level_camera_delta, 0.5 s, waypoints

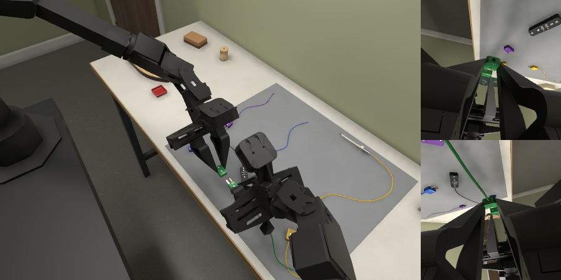R 48 467 253, -40 69 60, -84 -1 -55, 15. L 14 467 303, 36 76 -54, 83 0 55, 15. Camera 569, -1 78 63, 100 1 0

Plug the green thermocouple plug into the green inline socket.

R493499508500502500490 L500500500500500500489
